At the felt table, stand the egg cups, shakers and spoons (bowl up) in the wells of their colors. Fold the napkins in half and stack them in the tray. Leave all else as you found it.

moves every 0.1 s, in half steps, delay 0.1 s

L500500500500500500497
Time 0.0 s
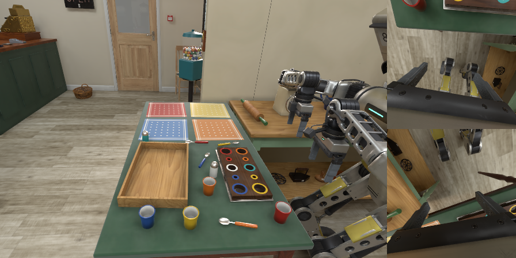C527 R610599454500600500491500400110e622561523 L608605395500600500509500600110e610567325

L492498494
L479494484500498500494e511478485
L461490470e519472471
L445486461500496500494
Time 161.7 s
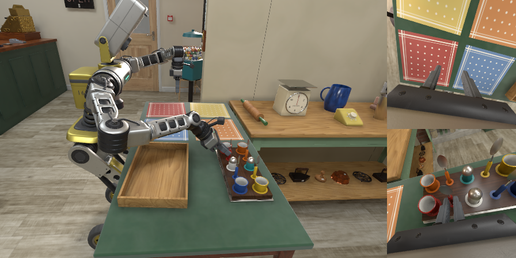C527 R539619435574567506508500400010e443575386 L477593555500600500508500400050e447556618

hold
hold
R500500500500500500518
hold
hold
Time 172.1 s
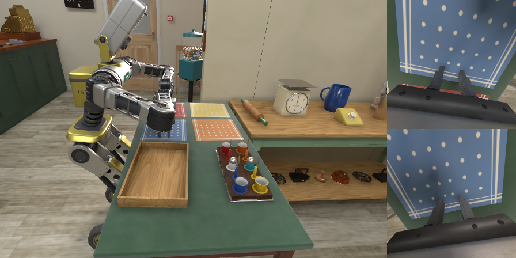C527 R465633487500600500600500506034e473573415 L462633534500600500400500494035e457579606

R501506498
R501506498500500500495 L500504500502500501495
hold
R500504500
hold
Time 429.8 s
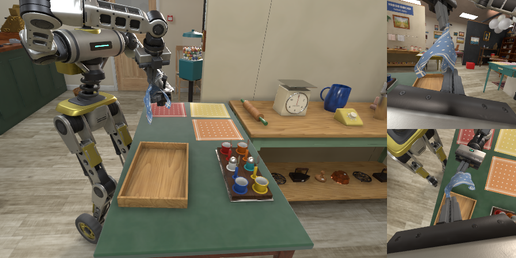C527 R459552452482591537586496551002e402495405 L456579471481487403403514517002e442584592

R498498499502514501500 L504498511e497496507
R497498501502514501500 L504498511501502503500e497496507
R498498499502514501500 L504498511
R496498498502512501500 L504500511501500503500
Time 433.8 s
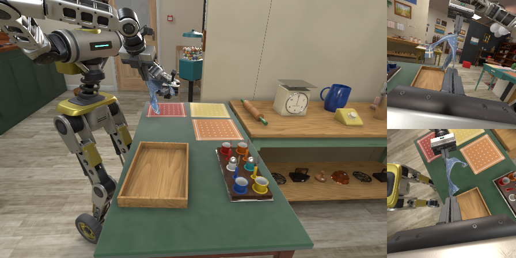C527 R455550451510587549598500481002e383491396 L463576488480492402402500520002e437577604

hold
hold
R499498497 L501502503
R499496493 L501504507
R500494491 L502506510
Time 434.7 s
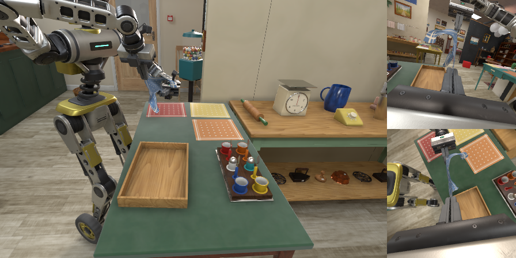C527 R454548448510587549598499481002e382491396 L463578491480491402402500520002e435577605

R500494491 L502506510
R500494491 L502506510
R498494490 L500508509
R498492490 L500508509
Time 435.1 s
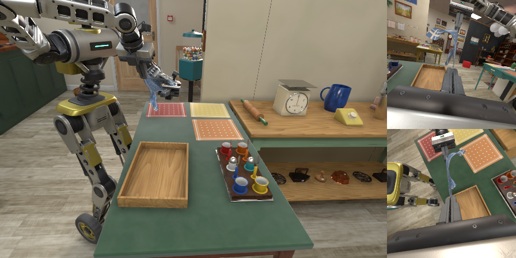C527 R454547446510587549598500481002e381491395 L464579493480492402402500520002e433578605

R498492490 L503506508
R498492490 L503506508
R498492490 L502508510
R498494490 L502508512
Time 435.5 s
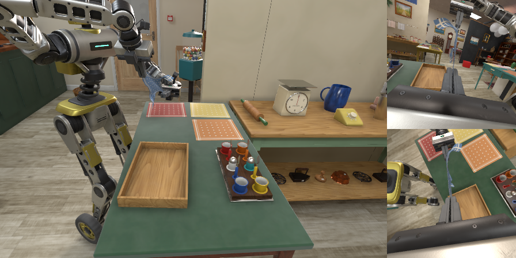C527 R453545444510587549598500481002e380491395 L464581495480492402402500520002e432578606

R500494491 L502506510
R500494491 L502506510
R498492490 L502506510
R498492490e495492502 L502508510
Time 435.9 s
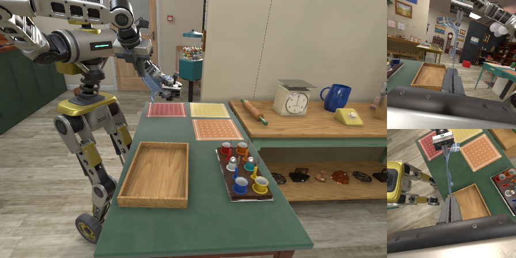C527 R453544442510587549598500481002e379491395 L464582497480492402402500520002e431578606

R498492490 L502508510
R500496491 L501506507
hold
hold
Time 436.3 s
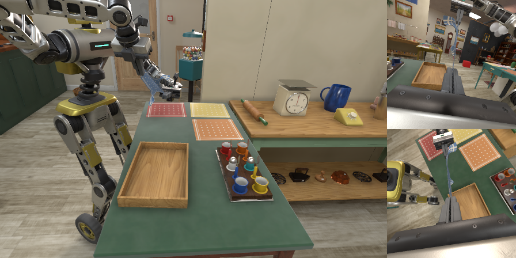C527 R453542441510587549598500481002e378490395 L465584498480492402402500520002e430578607

hold
hold
hold
hold
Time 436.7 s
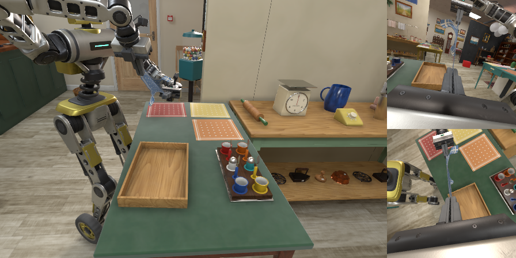C527 R453543441510587549598500481002e378490395 L465584498480492402402500520002e430578607

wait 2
R499498497 L501502503
R498496495 L501504507
R499494493 L501504507e490508498
R499494493 L501506507e487512494
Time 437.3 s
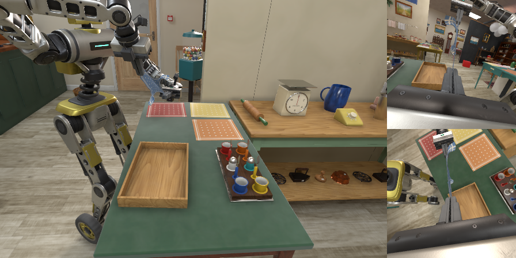C527 R453542440510587549598500481002e378490394 L465584499480492402402500520002e430578607

R499494493 L502504505e489510495
R500496496
L501502503
hold
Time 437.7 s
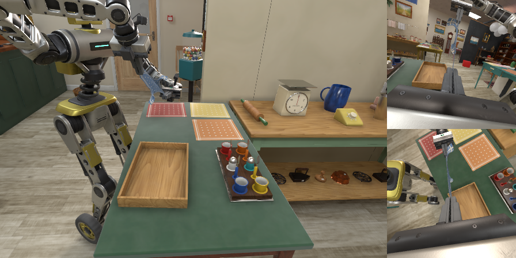C527 R453541439510586549598499481002e377491394 L465584499480492402402500520002e428580606

hold
hold
hold
R500498496 L502504505
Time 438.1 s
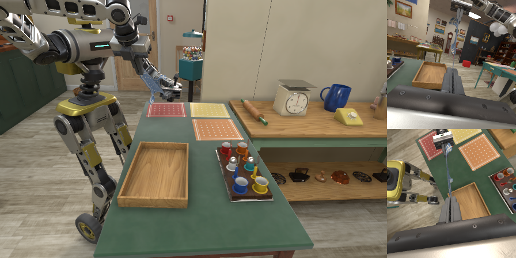C527 R453541439510586549598499481002e377491394 L465584500480492402402500520002e428580606

R499496493 L503506508
R497494492 L502506510
R497492492 L502506510
hold
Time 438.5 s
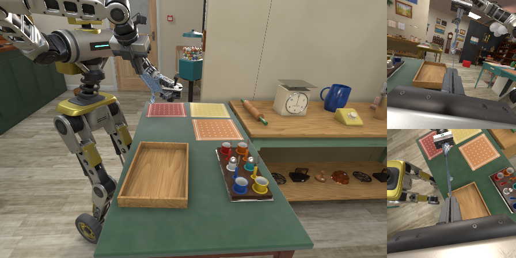C527 R452541438510586549598500481002e377491394 L465585501480491402402500520002e427579606

hold
L501502503
hold
hold
hold
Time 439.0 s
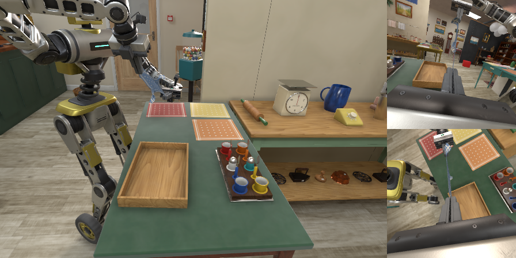C527 R452541438510586549598500481002e377491394 L465585501480491402402500520002e427579606

hold
R501498494 L502504505
R500496491 L503506508
R500494491 L502506510
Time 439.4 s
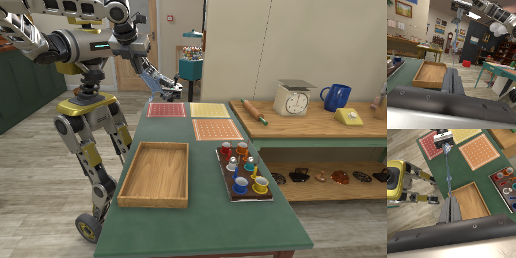C527 R452541438510586549598499481002e377491394 L465585501480491402402500520002e427579606

R500492491 L502506510
R499494493 L501506507500500500500
L502504505
hold
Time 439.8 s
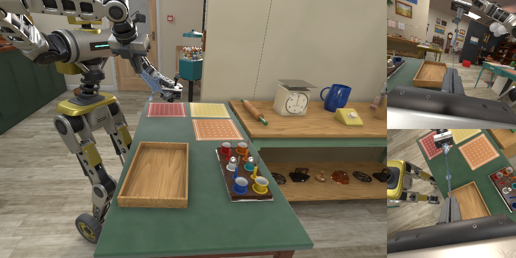C527 R452540437510586549598500481002e376491394 L465586502480491402402500520002e426579606

hold
hold
R500496496 L502504505
R499494493 L503506508
R498492490 L502508510
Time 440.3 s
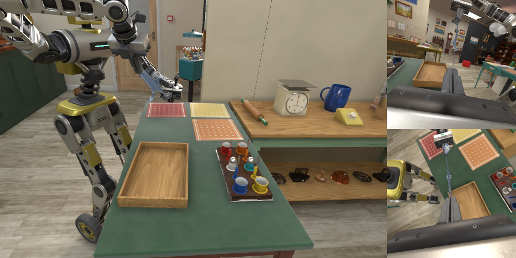C527 R452540437510586549598500481002e376491394 L465586502480491402402500520002e426580606

R498492488 L502508510
L504508511
hold
hold
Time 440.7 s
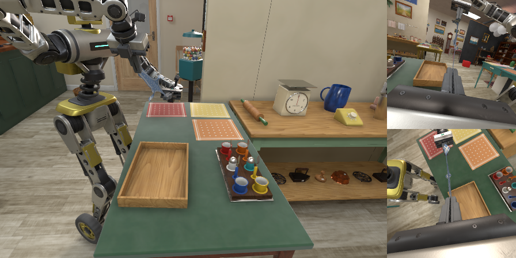C527 R452539436510586549598500481002e376491394 L466587503480491402402500520002e426580607

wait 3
R499494493
R500492491 L502506510
R498492488 L503508512
R498492488 L503510512
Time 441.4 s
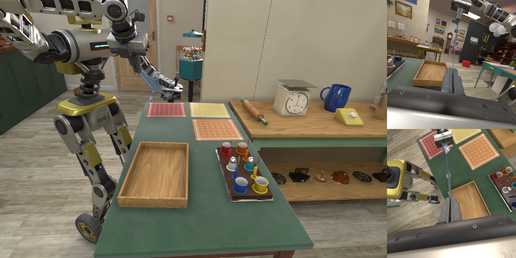C527 R452539436510586549598500481002e376491394 L466587503480491402402500520002e426579607

R498492488 L504510511
hold
hold
hold
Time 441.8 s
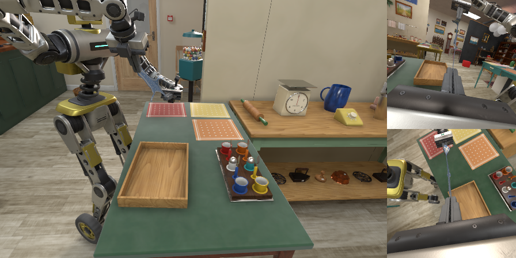C527 R452539435510586549598500481002e375491394 L466588504480491402402500520002e426580607

R500494491
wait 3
R502496496 L502504505
R503500499 L502500501
R502502501 L501498498
R501502503 L499498497
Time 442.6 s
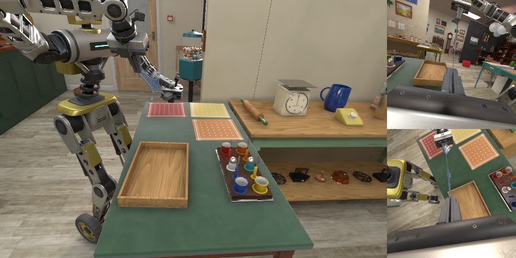C527 R452539436510586549598500481002e376491394 L466587503480491402402500520002e426580607

R502502505 L500498496
R501504507 L501498494
R501506507 L499496493
R501506507 L499494493
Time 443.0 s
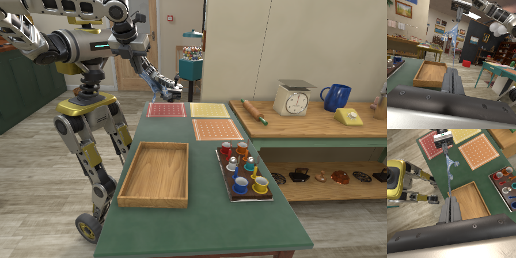C527 R452540437510587549598499481002e376491394 L465586502480491402402500520002e426580606

R502506510 L499494493
R502506510 L499494493
R502506510 L498492490
hold
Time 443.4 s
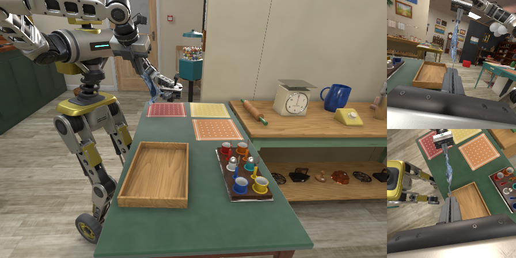C527 R453541439510587549598500481002e377491394 L465585500480491402402500520002e427580606

hold
R499502502
hold
R500500500
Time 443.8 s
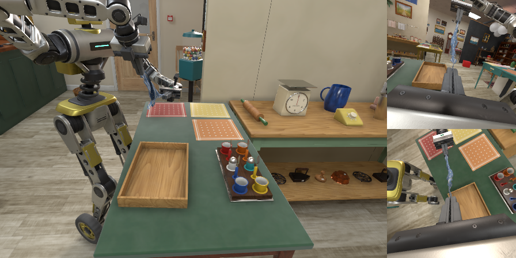C527 R453542440510587549598499481002e378491394 L465584499480491402402500520002e427580606

hold
hold
hold
hold
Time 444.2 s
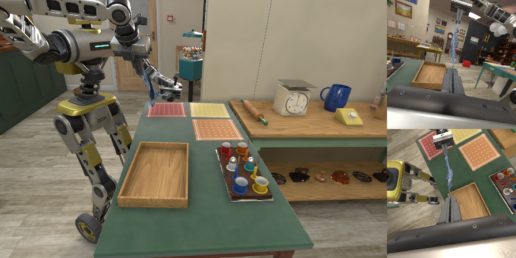C527 R453542440510587549598500481002e378491394 L465584499480491402402500520002e427580606

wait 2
R500504504 L498496495e508496501
R501506507 L498494490
R502508510 L500492491
R502506510 L500492491
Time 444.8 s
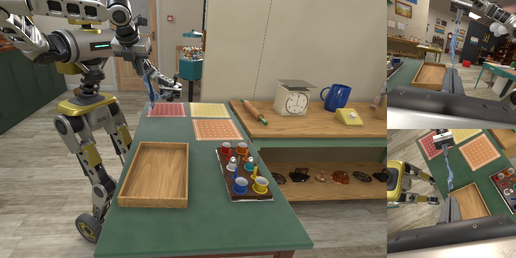C527 R453542440510587549598500481002e378491394 L465584498480492402402500520002e428580606

R502506510e504492506 L498494490
R502506510 L498494490
R502506510 L497494492
R502506510 L497494492
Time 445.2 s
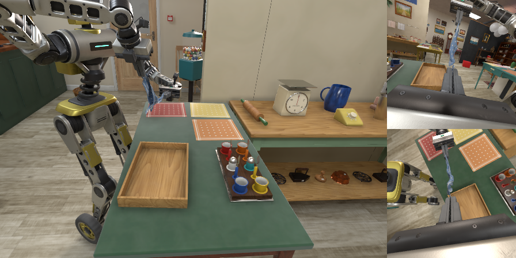C527 R453544443510587549598500481002e379490395 L464582496480491402402500520002e429580605

R501508507 L498492490
R501506507 L500492491
R500504504
hold
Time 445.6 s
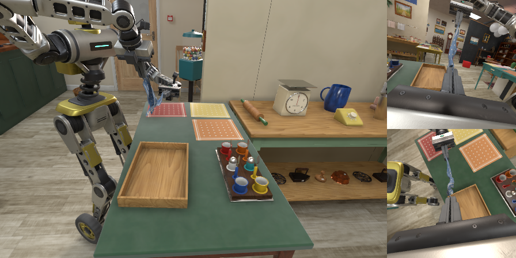C527 R454545444510587549598500481002e380490395 L464581494480491402402500520002e430580604

R500500500
hold
hold
hold
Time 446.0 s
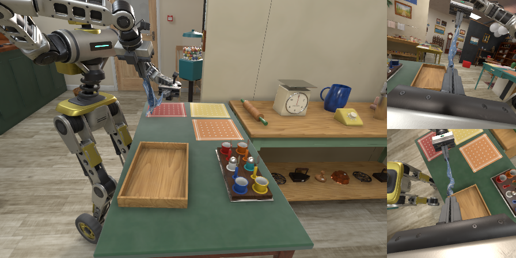C527 R454545445510587549598500481002e380490395 L464581494480491402402500520002e430580604

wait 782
L500500500500500500523
hold
hold
hold
R502498505 L501500503
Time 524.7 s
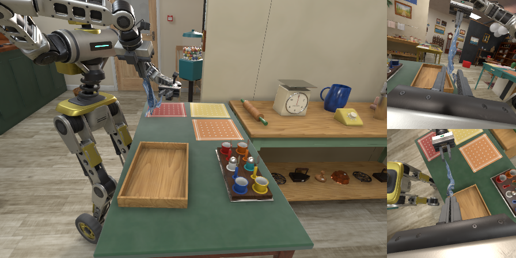C527 R454545445510587549598500481002e380490395 L464581494480491402402500520025e430580604

R503492512496500500500 L500502509
R506484520493500501500 L504502517
R507478529490502502500 L506502527
R510476533490502502500 L506500531
